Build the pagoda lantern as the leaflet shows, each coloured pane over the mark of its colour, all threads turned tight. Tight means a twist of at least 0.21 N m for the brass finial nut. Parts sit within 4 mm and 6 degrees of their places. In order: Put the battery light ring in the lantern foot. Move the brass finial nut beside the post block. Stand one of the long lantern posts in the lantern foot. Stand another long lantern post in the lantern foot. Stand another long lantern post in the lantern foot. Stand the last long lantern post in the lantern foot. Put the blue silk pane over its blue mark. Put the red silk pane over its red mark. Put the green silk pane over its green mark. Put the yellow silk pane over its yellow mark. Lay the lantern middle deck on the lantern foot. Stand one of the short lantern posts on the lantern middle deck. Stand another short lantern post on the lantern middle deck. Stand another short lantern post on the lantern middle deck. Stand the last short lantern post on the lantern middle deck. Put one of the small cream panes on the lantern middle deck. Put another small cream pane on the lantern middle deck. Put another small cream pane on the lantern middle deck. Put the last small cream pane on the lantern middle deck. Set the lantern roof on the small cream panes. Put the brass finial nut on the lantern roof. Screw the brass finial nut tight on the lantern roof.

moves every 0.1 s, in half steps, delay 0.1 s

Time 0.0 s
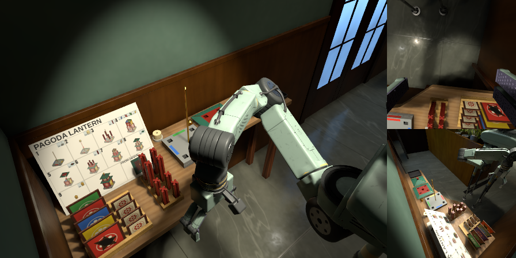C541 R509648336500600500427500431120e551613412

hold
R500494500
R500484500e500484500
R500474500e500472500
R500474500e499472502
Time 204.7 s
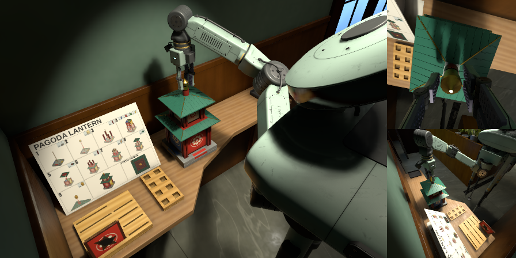C541 R490634472500600500566500575036e563612437

hold
hold
hold
hold
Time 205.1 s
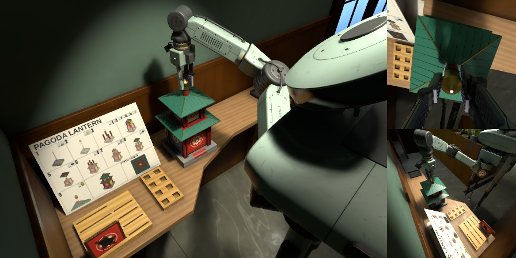C541 R490634472500600500566500575028e563612437

hold
R502500501500548500500
R502500501500594500500e504484493
R502500501500608500500
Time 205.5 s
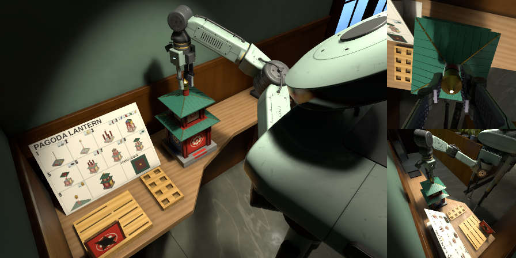C541 R490634472500600500576500565028e563612436

R502500501500610500500e504476489
R502500501500612500500
R502500501500614500500e504476489
R502500501500610500500
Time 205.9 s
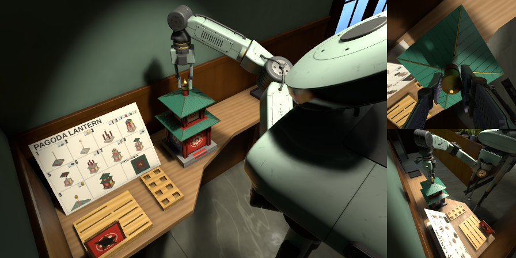C541 R490634472500600500599500489028e564607434

R500500500500610500500e504474486
R500500500500612500500
R500500500500610500500e502474485
R502500501500610500500e499488495
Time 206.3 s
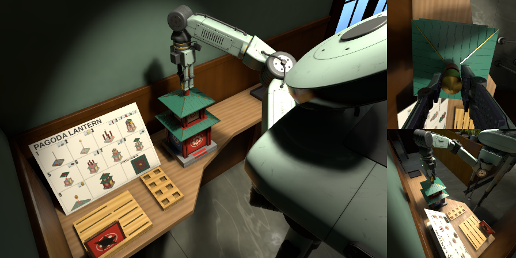C541 R490634472500600500558500419028e565602432

R502500501501612498500
R500500500501610498500e498506503
R500500500500610500500
R500500500500610500500e499502502
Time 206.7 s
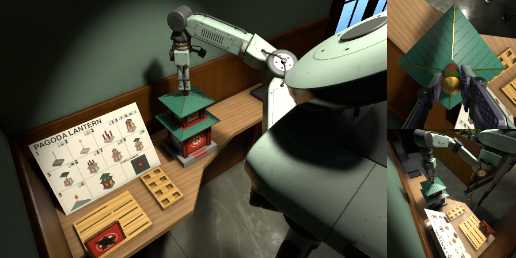C541 R490634472500600500479500402028e565601431

R500500500501612498500
R500500500501612498500e499496497
R500500500501612498500e501504503
R499500502501608498500
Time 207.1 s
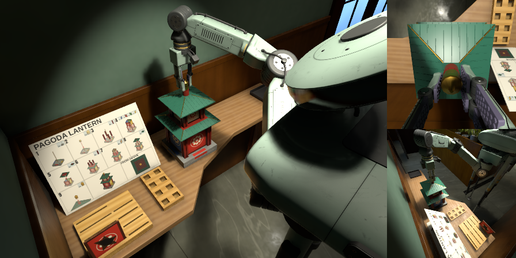C541 R490634472500600500413500450028e565600431

R499500502501610498500e498500499
R501500503501610498500
R501500503501612498500e498498499
R502500501501612498500
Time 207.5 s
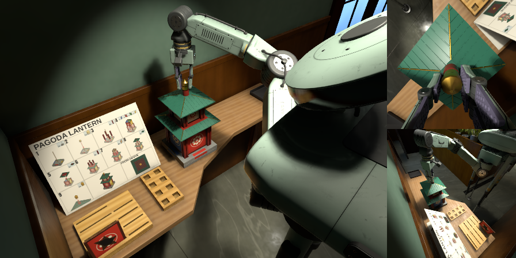C541 R490634472499600500404500529028e565601431

R499500502501612498500e497496498
R501500503501610498500e496504502
R501500503500608500500
R502500501500612500500
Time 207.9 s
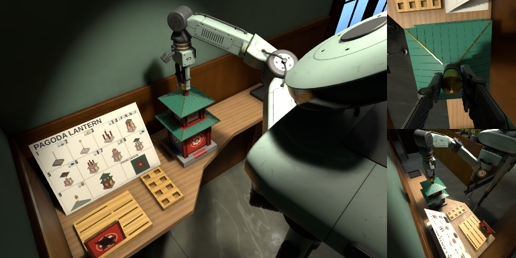C541 R490634472500600500457500590028e565601431

R502500501500602500510e498476487
R502500501500564500509
R500500500500524500500
hold
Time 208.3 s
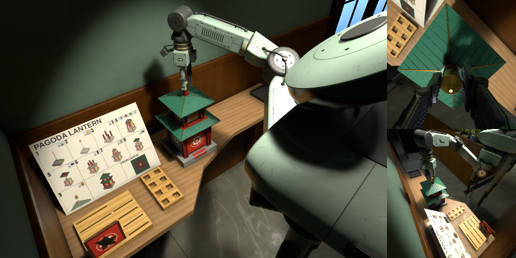C541 R490634472500600500525500597034e566597429

hold
hold
hold
R500500500500454500500
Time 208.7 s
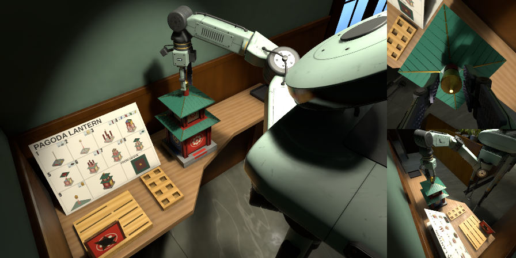C541 R490634472500600500526500597037e565597428

R500500500500408500500e499520513
R499500502498392499500
R500500500500392500500e495524516
R500502500500388500500
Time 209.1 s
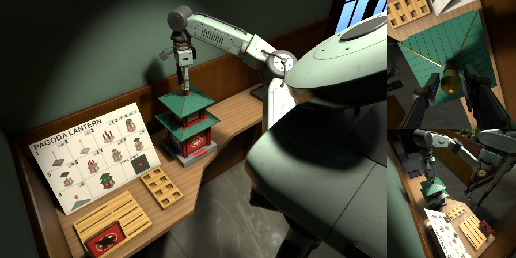C541 R490634472500600500463500593037e565601431

R502500501500388500500e497522512
R500500500500390500500
R500500500500392500500e496520511
R500502500498388499500
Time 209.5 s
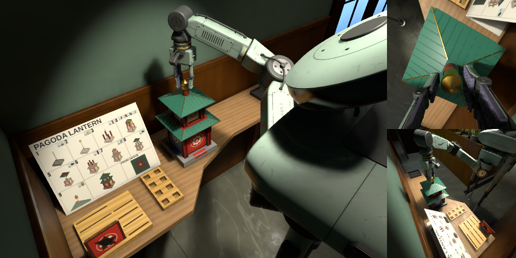C541 R490634472499600500406499535037e565606434

R500500500500388500500e494520510
R500500500500392500500
R500500500501392498500e498496499
R500500500500390500500e500490496
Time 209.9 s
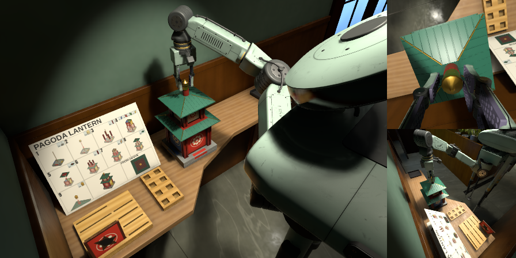C541 R490634472500600500411500455037e563611436

R500498500500388500500
R500500500500388500500e501498498
R499502502500388500500e502492497
R501500498500390500500
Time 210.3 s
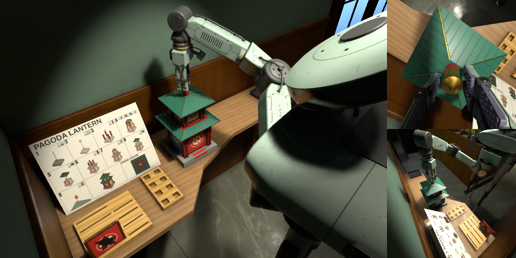C541 R490634473500600500474500403037e563610436

R500500500500388500500e500498500
R499500502500390500500e502490497
R501498498500392500500
R500502500500392500500e500502500
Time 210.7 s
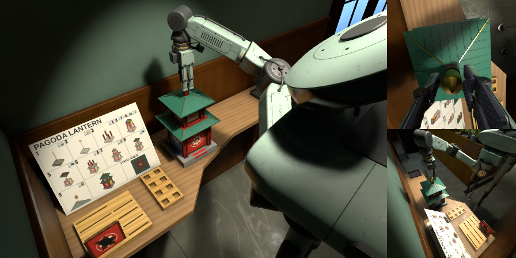C541 R490634472500600500554500416037e564610436

R499502502500390500500e500492496
R500498500500390500500e500500500
R501500498500390500500e502500501
R500502500500390500500e501496498
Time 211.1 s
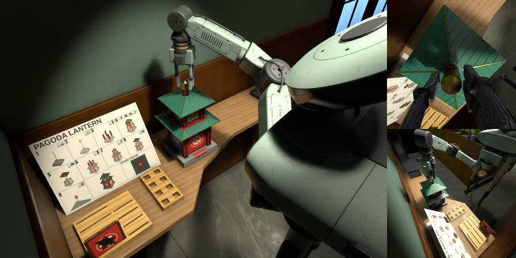C541 R490634472500600500599500484037e563610436

R500500500500390500500e499504502
R500498500498390499500
R500500500498398499500e493516508
R500502500500438500500
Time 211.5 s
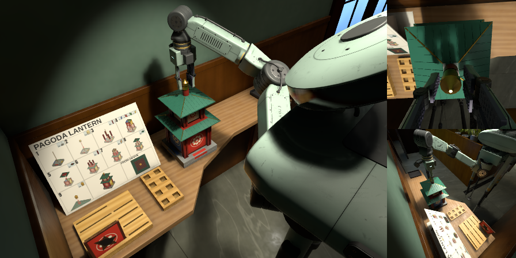C541 R490634472500600500579500562037e563612436

R500500500500478500500
hold
R500500500500502500480
R500500500
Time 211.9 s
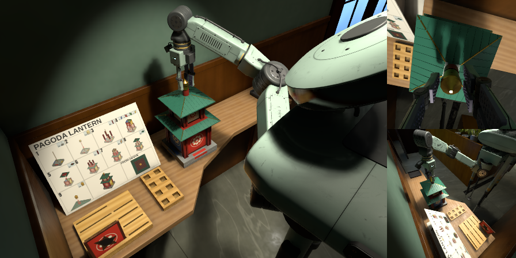C541 R490634472500600500566500575037e562613437

hold
hold
hold
hold
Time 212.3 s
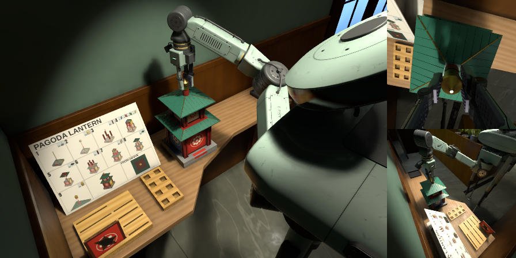C541 R490634472500600500566500575028e563613437

hold
hold
hold
hold
R502500501500546500500
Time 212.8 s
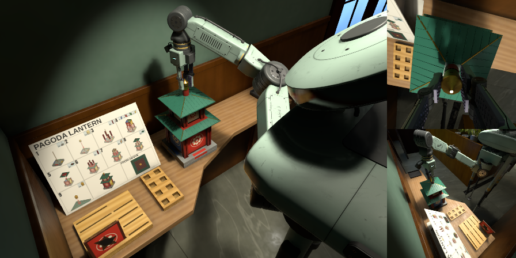C541 R490634472500600500566500575028e563613437

R502500501500592500500e507484492
R502500501500608500500
R502500501501612498500e506478490
R502500501501610498500
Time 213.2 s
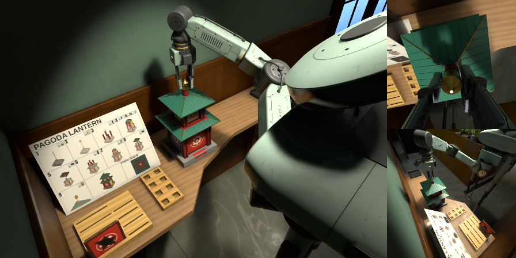C541 R490634472500600500596500530028e563611436

R502500501501612498500e505476487
R502500501501612498500
R502500501501612498500e504472486
R502500501501610498500
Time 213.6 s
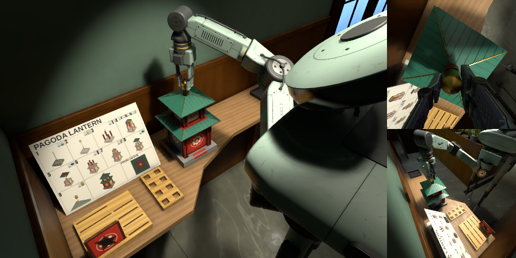C541 R490634472500600500586500450028e565606434

R502500501501614498500e500472484
R500500500501612498500
R500500500501610498500e499494497
R502500501500610500500
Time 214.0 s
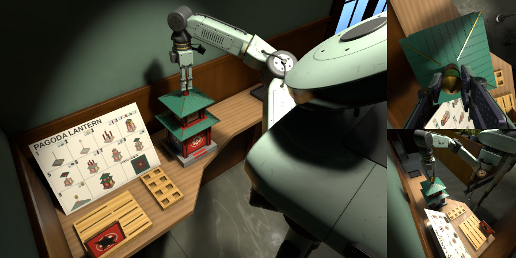C541 R490634472500600500531500405028e565601431

R502500501500612500500e500500500
R500500500500612500500
R500500500500612500500e498506503
R500500500500612500500
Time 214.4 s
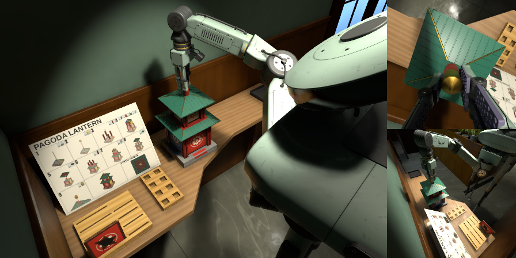C541 R490634472500600500442500418028e565601431

R500500500501610498500e499500502
R500500500501610498500
R500500500501610498500e499496497
R502500501501610498500e497504501
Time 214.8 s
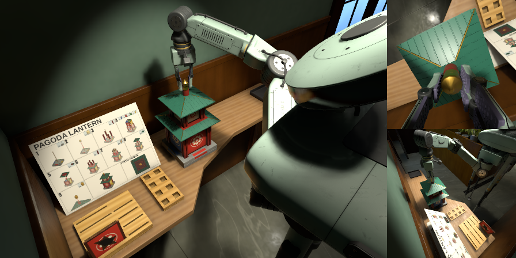C541 R490635472500600500401500489028e565601431

R502500501501610498500
R499500502501612498500e497502501
R499500502500610500500
R499500502500612500500e497498501
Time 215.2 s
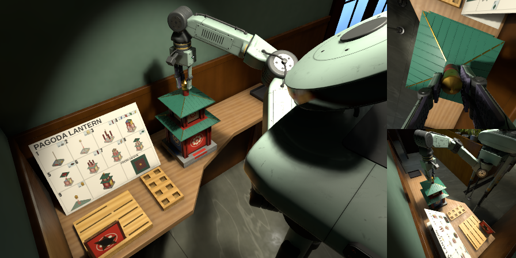C541 R490635472500600500424500565028e565601431

R502500501500610500500e499500502
R502500501500610500500
R502500501500604500510
R501500503500566500509
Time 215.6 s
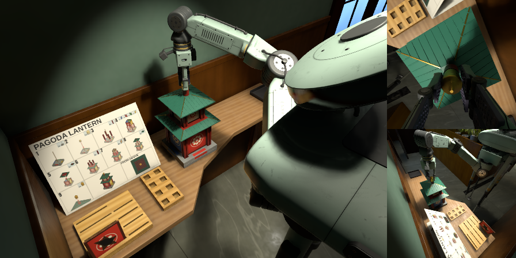C541 R490635472500600500497500600028e565600430

Re497488493
R498500499
hold
R500500500500500500500
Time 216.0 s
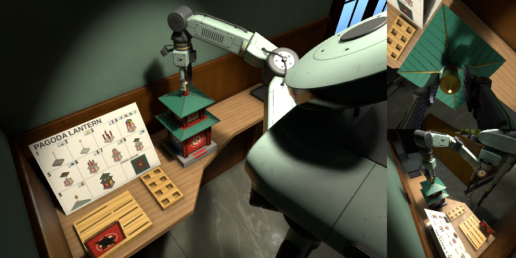C541 R490635473500600500526500596037e565598429

hold
hold
hold
R500500500500454500500
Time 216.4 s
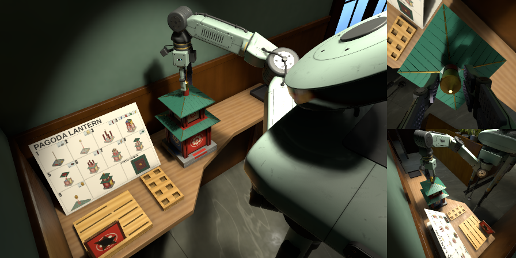C541 R490635473500600500526500596037e565598429

R500500500500408500500
R500502500498390499500e498524515
R500500500498390499500
R500500500500388500500
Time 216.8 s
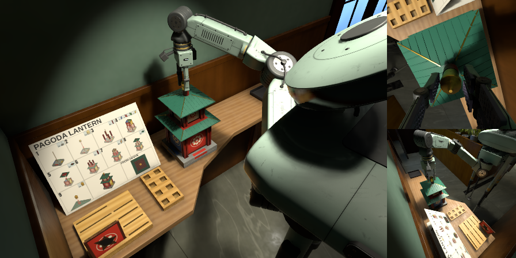C541 R490635473500600500462500593037e565602432

R500502500500390500500e498522511
R500500500500392500500
R498498499500390500500
R500500500500390500500e494520510
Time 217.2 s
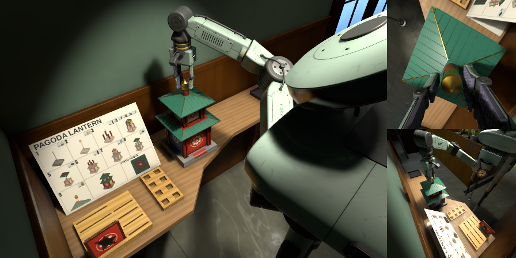C541 R490634472500600500406500535037e564607434

R500502500500388500500
R500500500500390500500e499502502
R500500500500388500500e499490497
R500500500500392500500
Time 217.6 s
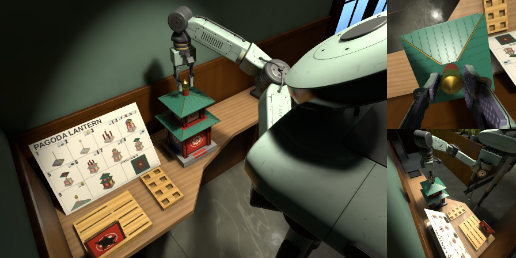C541 R490635473500600500412500453037e564611436

R500502500500392500500e500500500
R500500500500390500500e500490496
R501498498500390500500
R500500500500388500500e500500500
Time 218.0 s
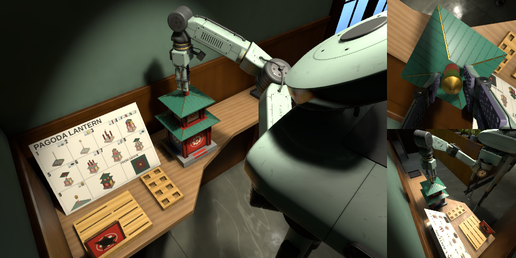C541 R490634472500600500474500403037e564610436

R499502502500388500500e502490497
R500498500500388500500
R500500500500392500500e500500500
R500502500500390500500e502492497
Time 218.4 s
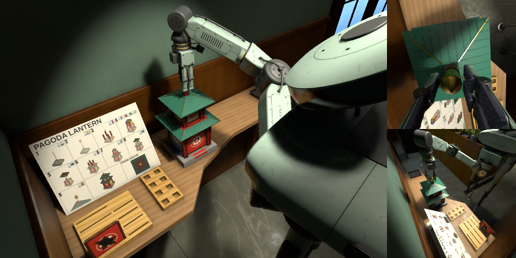C541 R490635472500600500554500416037e563611436

R501498498500390500500e500500500
R500500500500388500500e498508503
R499502502500388500500e501496498
R500500500500390500500e501498498
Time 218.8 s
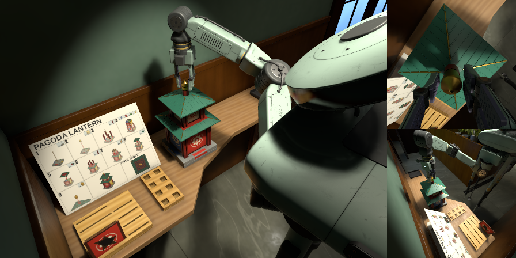C541 R490635472500600500599500484037e563611436

R501498498500390500500
R500500500500390500500e499504502
R499500502500398500500e502490497
R500500500500434500500
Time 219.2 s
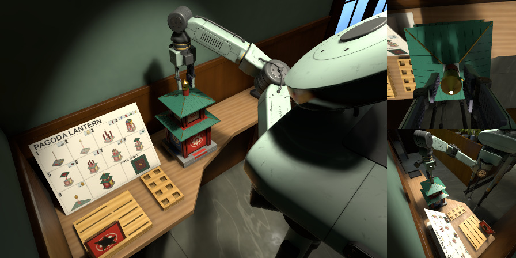C541 R490635473500600500579500561037e563611436

hold
hold
R500498500500500500480
hold
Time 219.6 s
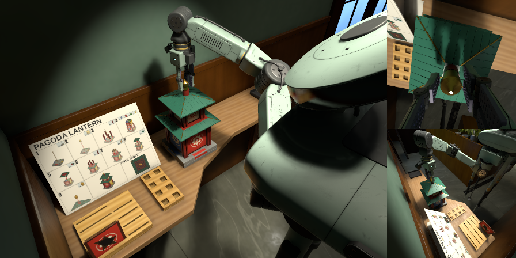C541 R490635473500600500566500575037e564611436

R500500500
hold
hold
hold
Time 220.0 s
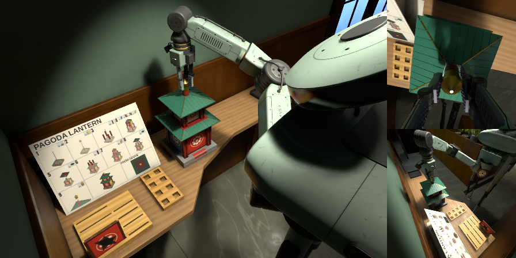C541 R490635472500600500566500575028e563611436

hold
hold
hold
hold
R502502501500548500500e503488495
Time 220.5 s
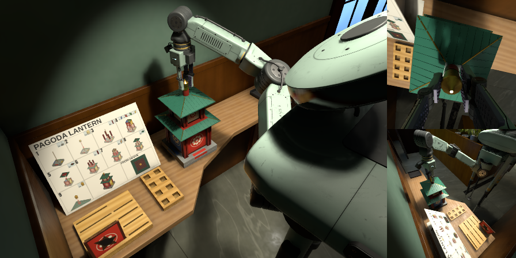C541 R490635472500600500566500575028e563611436

R502502501500594500500
R502502501500610500500e506478490
R502502501500610500500
R502502501500610500500e505476487
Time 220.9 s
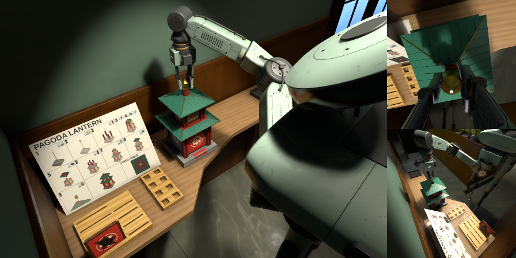C541 R490635472500600500595500530027e564608435

R500502500500612500500
R500502500500612500500e501474487
R500502500500610500500
R500502500501610498500e500492496
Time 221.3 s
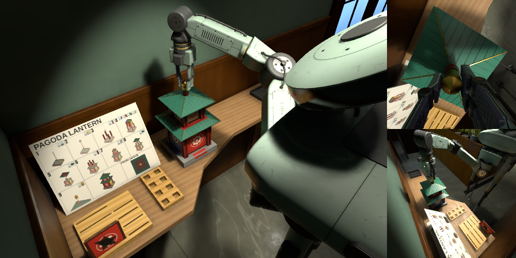C541 R490635472500600500591500458027e565603432

R500502500501610498500
R500502500500610500500e500498500
R500502500500610500500
R500502500500608500500e501498498
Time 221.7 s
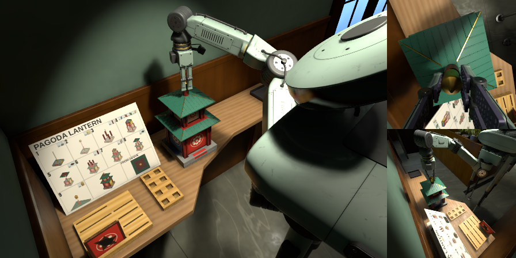C541 R490635472500600500520500402027e565601431

R500502500500612500500e501506503
R499502502500610500500
R499502502500608500500e499502502
R499502502501610498500
